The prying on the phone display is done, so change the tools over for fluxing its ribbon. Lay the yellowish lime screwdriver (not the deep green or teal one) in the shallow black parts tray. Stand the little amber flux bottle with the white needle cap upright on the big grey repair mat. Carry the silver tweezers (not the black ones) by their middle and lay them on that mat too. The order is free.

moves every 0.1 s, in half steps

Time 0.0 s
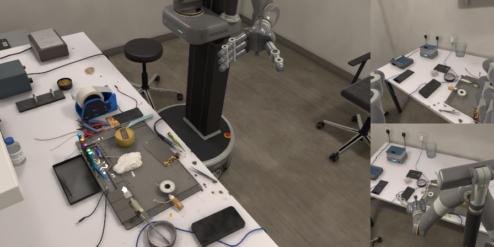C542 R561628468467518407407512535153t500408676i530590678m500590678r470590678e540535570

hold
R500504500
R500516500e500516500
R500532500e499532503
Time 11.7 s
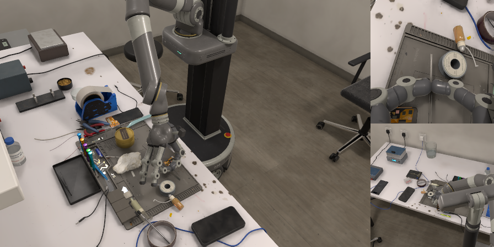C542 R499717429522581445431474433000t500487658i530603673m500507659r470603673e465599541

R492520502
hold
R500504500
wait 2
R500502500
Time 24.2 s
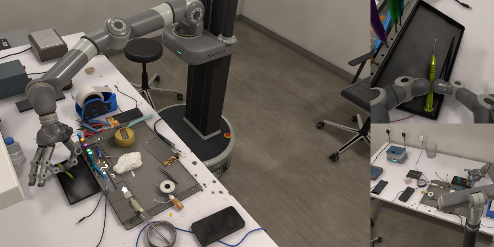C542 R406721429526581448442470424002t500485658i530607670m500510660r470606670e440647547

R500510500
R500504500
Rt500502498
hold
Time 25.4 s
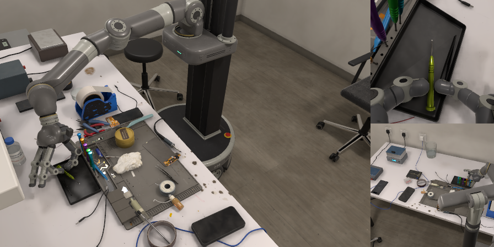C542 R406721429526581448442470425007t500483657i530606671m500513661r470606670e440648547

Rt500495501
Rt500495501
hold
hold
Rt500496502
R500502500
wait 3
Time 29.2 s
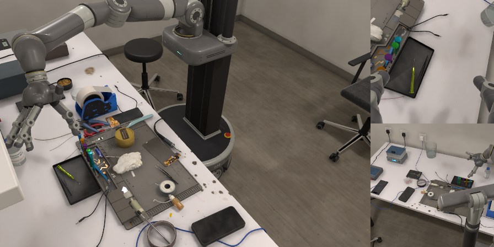C542 R406677429523581445444465425139t500417677i530625657m500579679r470624657e440623552

R516484497483500521500t500508499m500489500e465456572
R523484493480498527500t500507499m500489500e470454572
R526480494480496532500t500506500m500488500e482452564
R534478493477494540500t500507500m500488500
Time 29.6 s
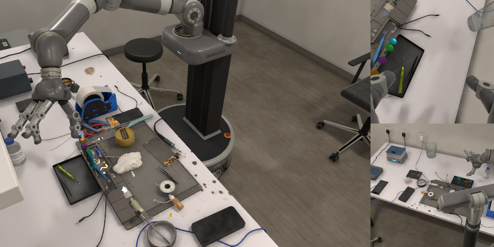C542 R410674427510576436452448430120t500425676i530625657m500568678r470624657e434613566

R545480488474492548500t500508500m500488500
R549482488477488549500t500508500m500488500
R549486486480484547500t500509500m500488500
R539494488487486537500t500509500m500488500
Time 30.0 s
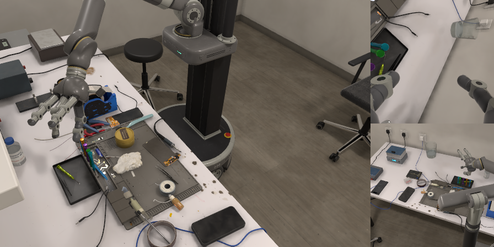C542 R419670425491564423480423439097t500433676i530625657m500553678r470624657e440596571

R528496493493492523500t500509500m500488500e548450480
R516496497498494514500t500510500m500488500
R512500497499496512500t500510500m500488500
R512502497501496511500t500510500m500488500
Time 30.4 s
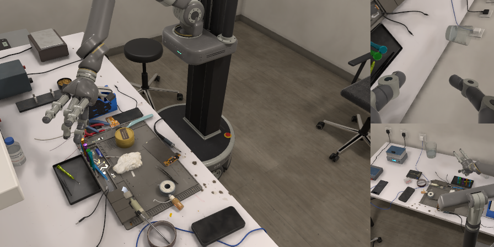C542 R424670423485557419499418442069t500445676i530625657m500537678r470624657e450587567

R519504493501494511500t500511500m500494500
R514510498501494511500t500511500m500495500
R512500497499496512500t500512500m500496500
R514492496499496512500t500512500
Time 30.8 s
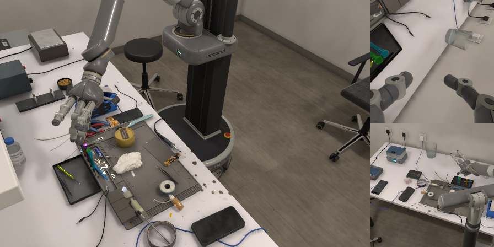C542 R428671422485556418508419443049t500457676i530625657m500529678r470624657e463581559

R512490497499496512500t500513500e565478469
R516500497500492518500t500503499i500499501m500495499
R541504487501482530500t500508497i500495505m500486495r500495504
R554508483505478539500t500503499i500499500m500498499r500501500
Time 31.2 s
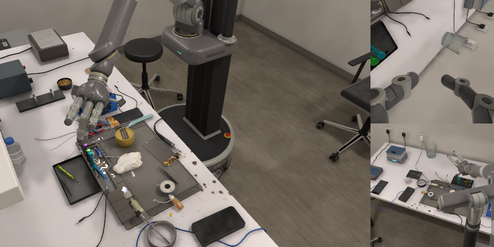C542 R433670421484553417525421445033t500466676i530624658m500522677r470623658e478577552

R559512483510472544500t500509498i500497502m500493498r500497503
R565518483513466547500t500501501i500503497m500508503r500503498
R567524482515464546500t500501501
R568528481517462541500
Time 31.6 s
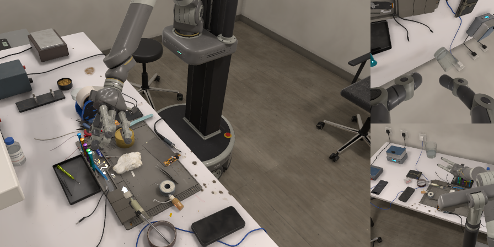C542 R445673417485554417559437449028t500471675i530623658m500522677r470624658e491577546

R567528482517460536500e509510487
R561528484517458532500e516512482
R563532483518454529500e535520470
R565536483519450526500e537526465
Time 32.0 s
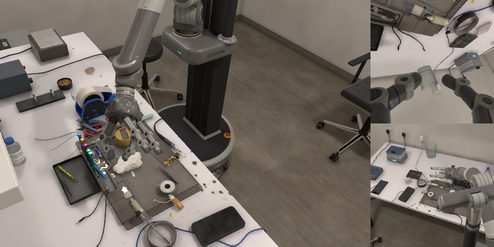C542 R462680413497562422589466470033t500471676i530624657m500526678r470624658e496580541

R564538485518448525500
R560540487515448522500
R561542484513444518500
R560542483511442515500
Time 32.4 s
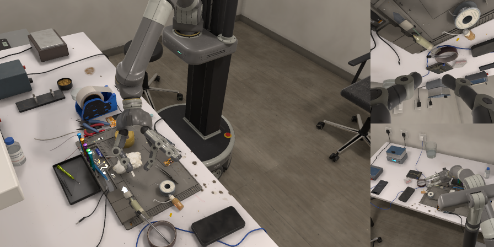C542 R474688410513571431599483501033t500471676i530624657m500526678r470624658e500588534

R559542483510442511500
R559544485505440506500
R557544484502442504500
R550542485500446500500
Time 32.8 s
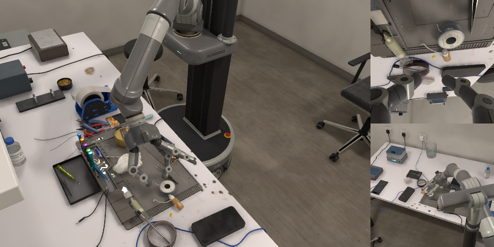C542 R488698407535577447589490544033t500471676i530624657m500526678r470624658e496602525

R543534488499454498500
R533526491498464496500
R520514495498478496500
hold
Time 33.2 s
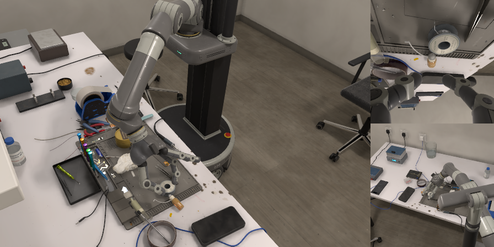C542 R498705405551577461570490571033t500471676i530624657m500526678r470624658e492617520

hold
hold
R506510493
R514518487
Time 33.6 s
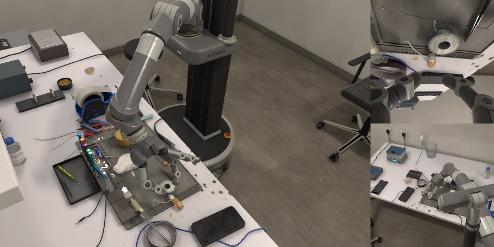C542 R498706405551576461570490571033t500471676i530624657m500526678r470624658e491619520

R521526483
R522528481
R521530483
R516530486
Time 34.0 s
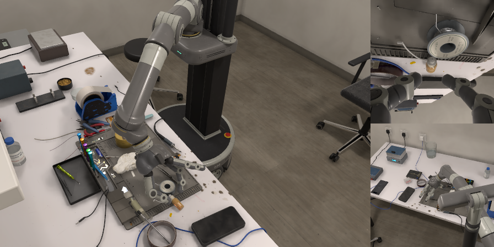C542 R503712401551576461569489571033t500471676i530624657m500526678r470624658e493626517

R509526491
R505522496
R504516498
R502514499
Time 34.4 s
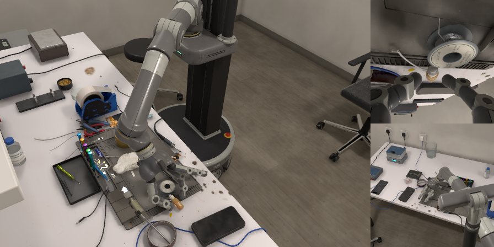C542 R504717400551576461570490571033t500471676i530624657m500526678r470624658e494631516

R500510500
R500506500
hold
hold
Rt500504500m500495500
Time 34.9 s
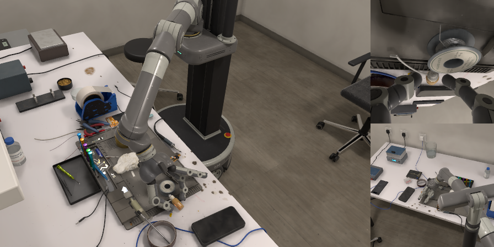C542 R504719400551576461570490571033t500471676i530624657m500526678r470624658e494632516

hold
Rt500504500m500495500
Rt500504500m500495500
Rt500504500m500495500
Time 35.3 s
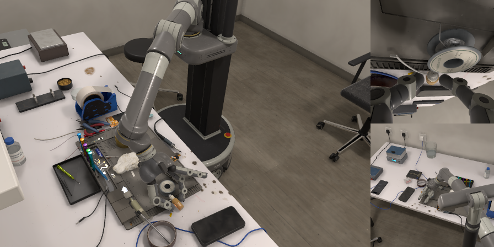C542 R504719400551576461570490571023t500475676i530624657m500521678r470624658e494632516

Rt500504500m500495500
Rt500504500m500494500
Rt500501500m500497499
Rt500503499i500497503m500492497r500499501
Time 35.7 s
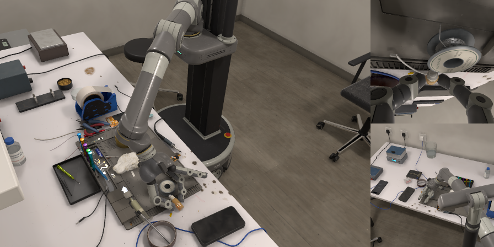C542 R504719400551576461570490571018t500477676i530624657m500518679r470624658e494632516

Rt500506498i500493506m500488495r500494505
Rt500507497i500493506m500488495r500490508
Rt500509497i500492506m500488495
Ri500492506r500492506
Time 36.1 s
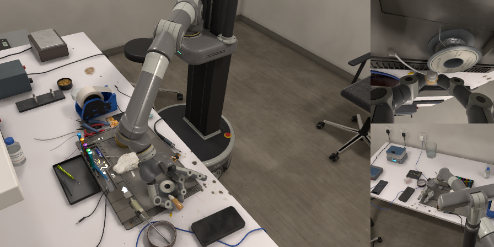C542 R504719400551576461570490571016t500478676i530617663m500517678r470616665e494632516

Ri500492506r500492505
Ri500492505r500492505
Ri500492505r500492505
Ri500492505r500492505
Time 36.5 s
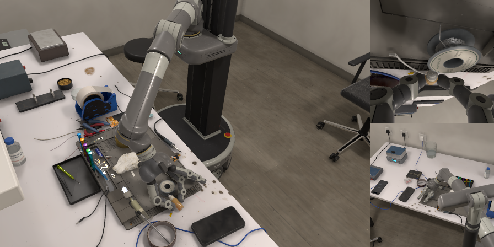C542 R504719400551576461570490571015t500478676i530607670m500517678r470606671e494632516

Ri500492505r500492504
R500496500i500492504r500495502
R500488500i500495502r500497501
R500476500501498502500i500496501r500496502
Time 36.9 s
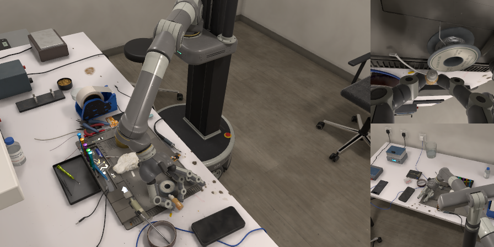C542 R504718399551576461570490571015t500478676i530598675m500517678r470599674e494632516

R501466502502494508500i500497501r500496502
R499462503502486519500
R498462505505478529500
R492470511507472539500
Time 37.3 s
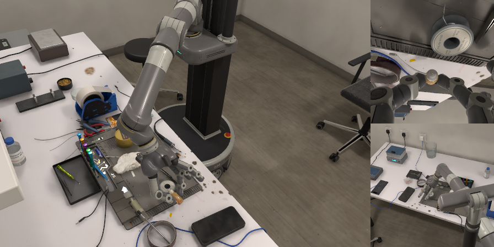C542 R504710400545583467563497578015t500478676i530595676m500517678r470595676e497629516

R490478516509466547500
R486484522509462551500
R486488527509462551500
R484488527510462553500
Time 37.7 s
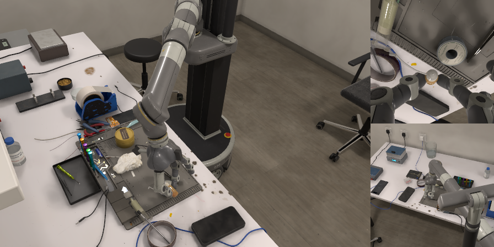C542 R501707404522595479541510591015t500478676i530595676m500517678r470595676e505630515

R482490526510462553500
R482496522510460553500
R478496515510462553500
R474500506508462554500
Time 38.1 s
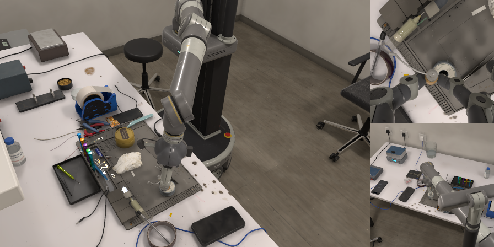C542 R496705409489599487508514599015t500478676i530595676m500517678r470595676e519626515

R471506500508462554500
R473510495509464551500e570532502
R474514492509466547500e569542505
R479520492505472539500e560536505
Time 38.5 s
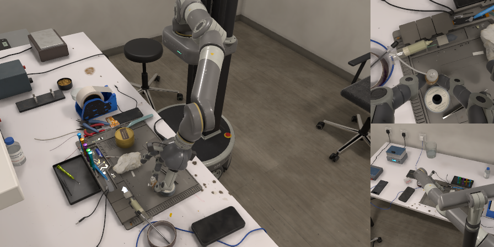C542 R489706409457589485476505597015t500478676i530595676m500517678r470595676e532631516

R484526494502480528500e546534505
R490528498501488517500e533532504
R496528500e516526501
R498518501
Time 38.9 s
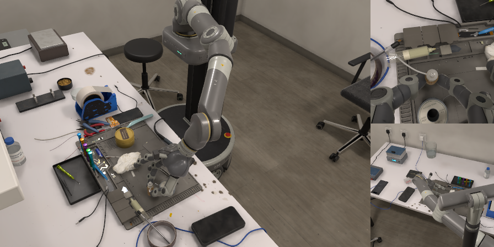C542 R486712407444580480463497593015t500478676i530595676m500517678r470595676e539637517

R498508501499500503500
hold
hold
hold
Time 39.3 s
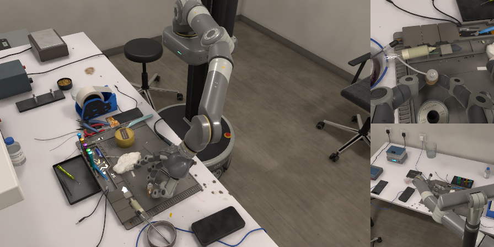C542 R486714407443580480463497593015t500478676i530595676m500517678r470595676e540638517

R500502500
R500508500
R500510500
R500510500
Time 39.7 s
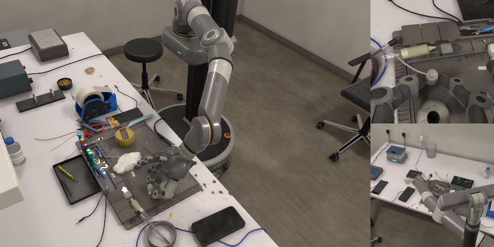C542 R486715407443580480463497593015t500478676i530595676m500517678r470595676e539639517

R500506500499498498500
R500504500
hold
hold
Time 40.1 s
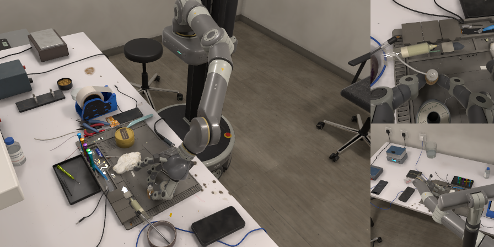C542 R486716407444580480463497593015t500478676i530595676m500517678r470595676e540639517

hold
hold
Rt500506498m500492497
Rt500502499m500498499
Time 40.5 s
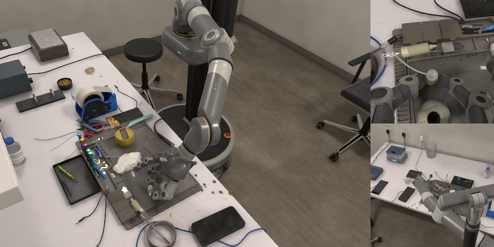C542 R486716407444580480463497593016t500478676i530595676m500517678r470595676e540639517

Rt500499500m500501500
Rt500497500m500502500
Rt500496500m500503500
Rt500495500i500502499m500505500r500502499
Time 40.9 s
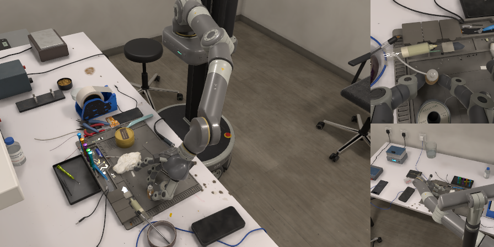C542 R486716407444580479463497593021t500476676i530595676m500519678r470595676e540639517

Rt500492500i500514492m500510500r500515492
Rt500494500i500517491r500517491
Ri500516490r500516490
Ri500514491r500514490
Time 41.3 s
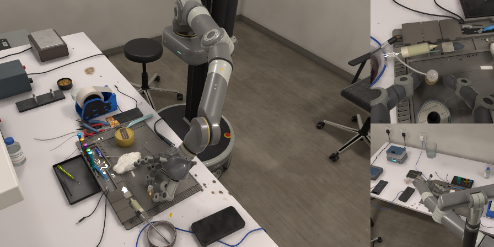C542 R486716407444580480463497593037t500469676i530611667m500529678r470611668e540639517

Ri500512491r500512490
Ri500510493r500510492
hold
hold
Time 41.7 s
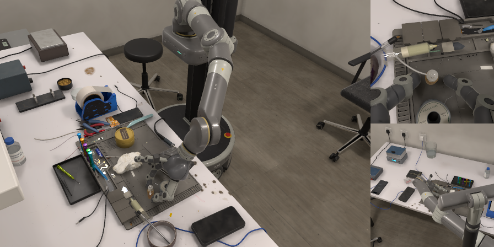C542 R486716407444580480463497593038t500469676i530624658m500529678r470624658e540639517

R505494502
R512488506i500501499
R517480508
R520474510
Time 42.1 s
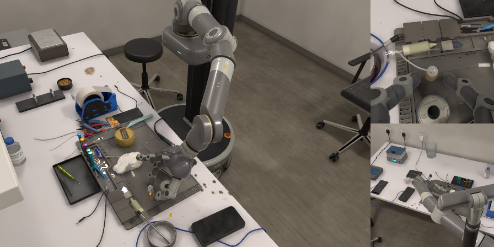C542 R488714408444580479463498593038t500469676i530623659m500529678r470624657e542637518

R529462510i500502498
R537450513
R541444516
R541440516
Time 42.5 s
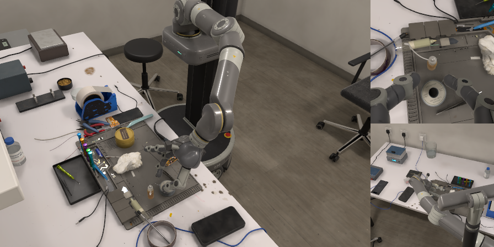C542 R496704411444580479462498593038t500469676i530623659m500529678r470624657e549629521

R537446513i500503497
R529458510503502501500
R516478506
hold
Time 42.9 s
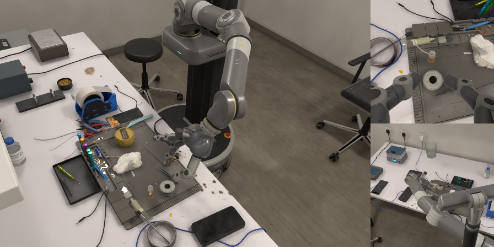C542 R502695413443580480463497593038t500469676i530622659m500529678r470624657e553624524

hold
hold
hold
hold
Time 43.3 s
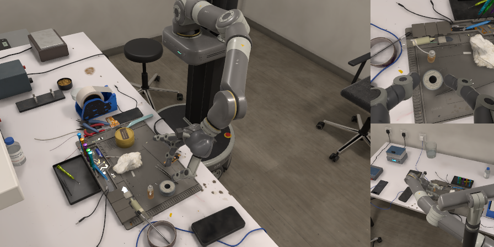C542 R502695413443580480463497593038t500469676i530622659m500529678r470624657e553624524

hold
hold
hold
hold
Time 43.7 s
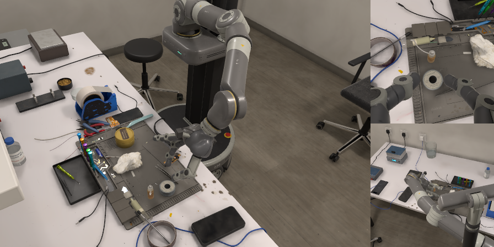C542 R502695413443580480463497593038t500469676i530622659m500529678r470624657e553624524

hold
hold
hold
hold
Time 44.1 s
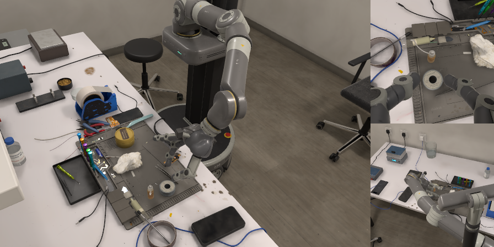C542 R502695413443580480463497593038t500469676i530622659m500529678r470624657e553624524

done
